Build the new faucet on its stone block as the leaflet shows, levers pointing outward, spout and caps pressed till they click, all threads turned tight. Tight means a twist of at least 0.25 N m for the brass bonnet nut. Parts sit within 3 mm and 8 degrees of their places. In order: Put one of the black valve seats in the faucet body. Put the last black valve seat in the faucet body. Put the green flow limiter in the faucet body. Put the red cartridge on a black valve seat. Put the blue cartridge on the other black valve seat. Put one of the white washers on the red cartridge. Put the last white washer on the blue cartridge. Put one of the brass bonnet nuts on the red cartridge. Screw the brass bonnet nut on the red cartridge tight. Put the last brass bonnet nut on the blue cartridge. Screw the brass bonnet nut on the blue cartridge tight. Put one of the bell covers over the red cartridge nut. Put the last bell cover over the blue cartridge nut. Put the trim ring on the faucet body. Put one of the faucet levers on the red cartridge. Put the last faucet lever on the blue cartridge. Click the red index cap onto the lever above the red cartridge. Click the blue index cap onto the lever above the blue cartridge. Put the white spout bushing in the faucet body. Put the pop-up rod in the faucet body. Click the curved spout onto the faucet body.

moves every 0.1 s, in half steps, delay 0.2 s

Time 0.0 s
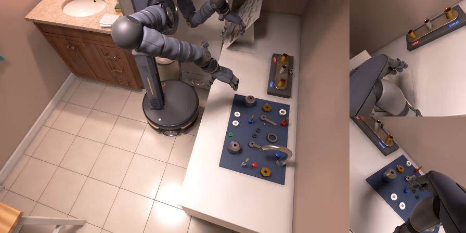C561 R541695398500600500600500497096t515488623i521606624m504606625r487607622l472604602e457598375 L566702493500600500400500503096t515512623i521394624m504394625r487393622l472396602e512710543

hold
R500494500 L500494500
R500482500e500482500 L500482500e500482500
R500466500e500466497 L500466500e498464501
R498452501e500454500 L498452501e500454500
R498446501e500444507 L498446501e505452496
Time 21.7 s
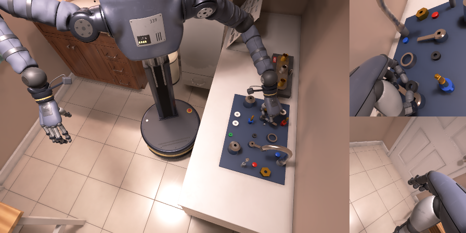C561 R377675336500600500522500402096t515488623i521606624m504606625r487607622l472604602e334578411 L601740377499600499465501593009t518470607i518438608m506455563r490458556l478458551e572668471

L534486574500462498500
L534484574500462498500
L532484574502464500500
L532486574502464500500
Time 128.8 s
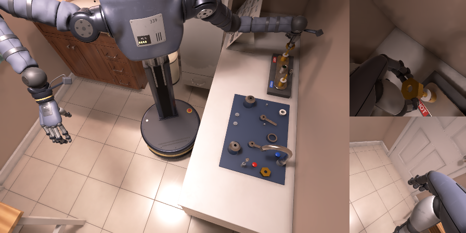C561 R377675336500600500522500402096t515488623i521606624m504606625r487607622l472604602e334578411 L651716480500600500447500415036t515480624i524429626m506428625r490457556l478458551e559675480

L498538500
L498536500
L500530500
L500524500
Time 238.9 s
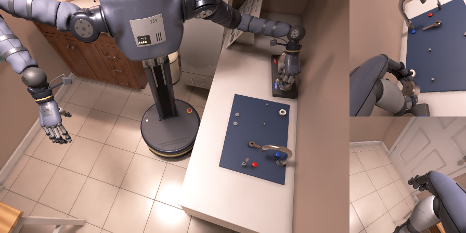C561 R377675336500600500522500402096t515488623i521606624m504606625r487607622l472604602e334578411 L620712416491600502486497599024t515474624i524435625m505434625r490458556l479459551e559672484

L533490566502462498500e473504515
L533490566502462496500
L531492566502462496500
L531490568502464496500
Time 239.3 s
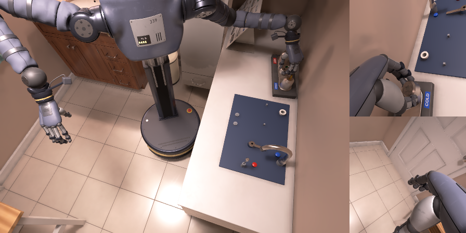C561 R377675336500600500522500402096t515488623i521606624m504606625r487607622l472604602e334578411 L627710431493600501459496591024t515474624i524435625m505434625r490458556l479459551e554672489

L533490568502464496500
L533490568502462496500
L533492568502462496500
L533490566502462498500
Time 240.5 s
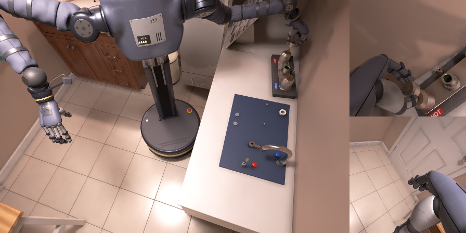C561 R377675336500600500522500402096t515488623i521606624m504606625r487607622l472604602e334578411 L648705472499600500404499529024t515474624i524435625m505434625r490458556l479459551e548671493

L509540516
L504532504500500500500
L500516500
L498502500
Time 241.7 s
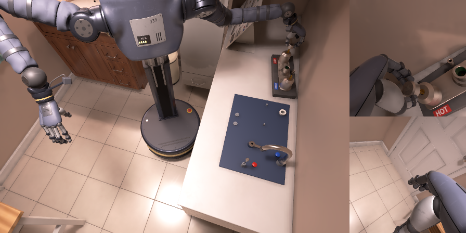C561 R377675336500600500522500402096t515488623i521606624m504606625r487607622l472604602e334578411 L651715478498600504402498521024t515474624i524435625m505434625r490458556l479459551e549673491

L500510498508500502500
hold
Lt501479494m500511496r500499500l500499500
hold
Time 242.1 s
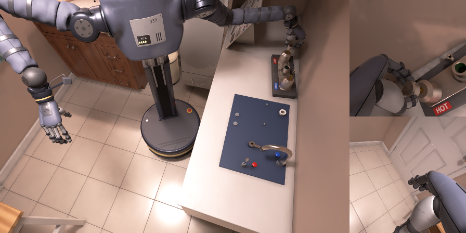C561 R377675336500600500522500402096t515488623i521606624m504606625r487607622l472604602e334578411 L651717478496599510402494520024t515474624i524435625m505434625r490458556l479459551e551672490

hold
hold
L500502500
L500506500
L500510500
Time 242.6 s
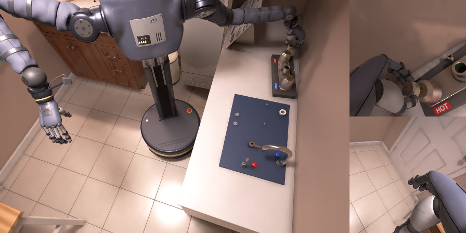C561 R377675336500600500522500402096t515488623i521606624m504606625r487607622l472604602e334578411 L651717478496599510402494520024t514474624i524435625m506434625r490457556l478458551e551672490

L500510500
L498510500
L498510502
L498510502
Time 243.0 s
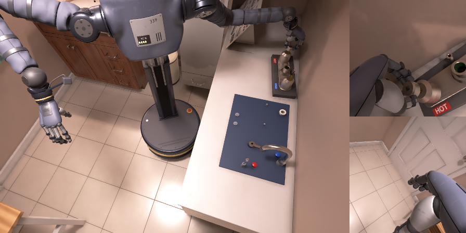C561 R377675336500600500522500402096t515488623i521606624m504606625r487607622l472604602e334578411 L651719478496599510402494520024t514474624i524435625m506434625r490457556l478458551e551673490

L498514502
L498518502
L500496502
hold
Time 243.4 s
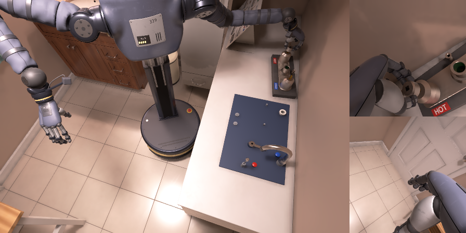C561 R377675336500600500522500402096t515488623i521606624m504606625r487607622l472604602e334578411 L651720478497599510402495520024t514474624i524435625m506434625r490457556l478458551e551673489

hold
hold
hold
hold
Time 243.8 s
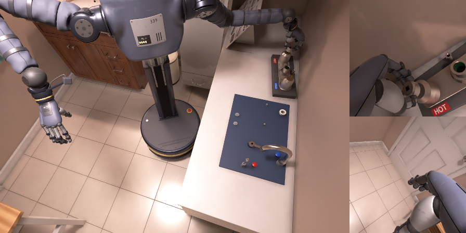C561 R377675336500600500522500402096t515488623i521606624m504606625r487607622l472604602e334578411 L651720478496599510402494520024t514474624i524435625m506434625r490457556l478458551e551673489

L498496504
L498496506t503479494m500511495
L498498508
L496498508
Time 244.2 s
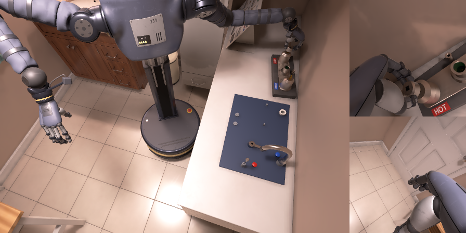C561 R377675336500600500522500402096t515488623i521606624m504606625r487607622l472604602e334578411 L651720478496599510402494520024t514474624i524435625m506434626r490457556l478458551e551673489

L494498508
L492500506
L492500502502500502500
L494500500
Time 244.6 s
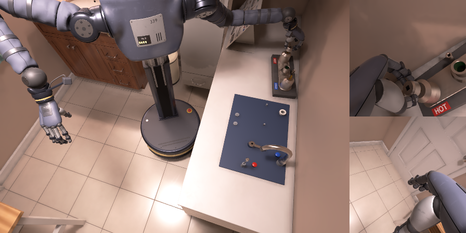C561 R377675336500600500522500402096t515488623i521606624m504606625r487607622l472604602e334578411 L651720478496599510402494520024t516473624i524434625m506433625r490457556l478458551e550673490

L496500500t501481494i498515496m500512495
L498500502
L500502504
L500502506
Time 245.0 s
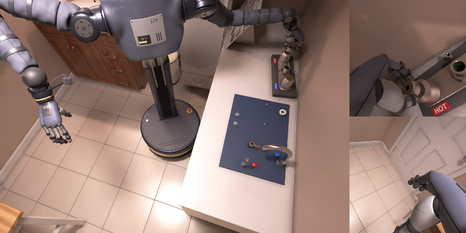C561 R377675336500600500522500402096t515488623i521606624m504606625r487607622l472604602e334578411 L651720478496599510402494520024t515473624i524434626m506433625r490457556l478458551e550673490

L498502508
L496502508
L494502506
L492502506
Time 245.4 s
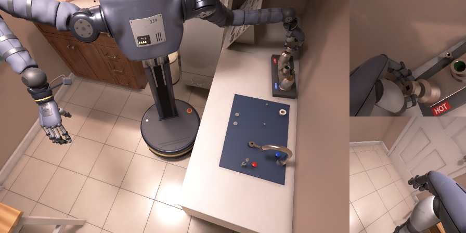C561 R377675336500600500522500402096t515488623i521606624m504606625r487607622l472604602e334578411 L651720478496599510402494520024t515473624i525434626m506433625r490457556l478458551e551673489

L492504504
L494504502
hold
L496504504
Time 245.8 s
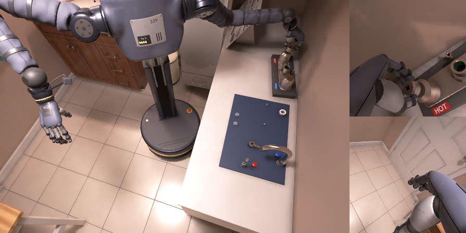C561 R377675336500600500522500402096t515488623i521606624m504606625r487607622l472604602e334578411 L651720478496599510402494520024t515473624i525434626m506433625r490457556l478458551e550673490

hold
hold
hold
L496504506
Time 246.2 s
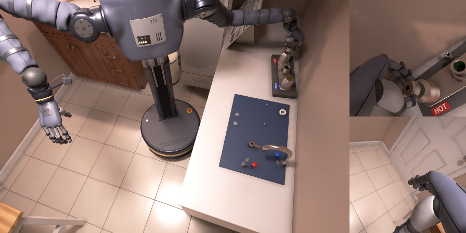C561 R377675336500600500522500402096t515488623i521606624m504606625r487607622l472604602e334578411 L651720478496599510402494520024t515473624i525434626m506433625r490457556l478458551e551673489

L496508506
L496510504
L496512504
L496514504
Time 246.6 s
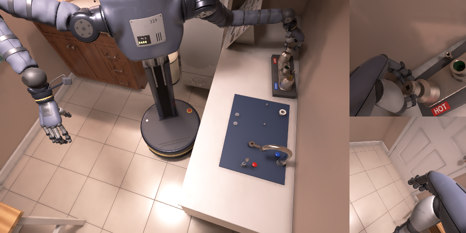C561 R377675336500600500522500402096t515488623i521606624m504606625r487607622l472604602e334578411 L651721478496599510402494520024t515473624i525434626m506433625r490457556l478458551e551673489

L496514504
L496514504
L496512504
L496512504
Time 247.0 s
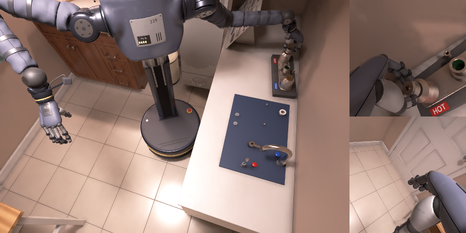C561 R377675336500600500522500402096t515488623i521606624m504606625r487607622l472604602e334578411 L651723478496599510402494520024t515473624i525434626m506433625r490457556l478458551e551674489

L496514504
L496512504
Lt503479494m500511496
hold
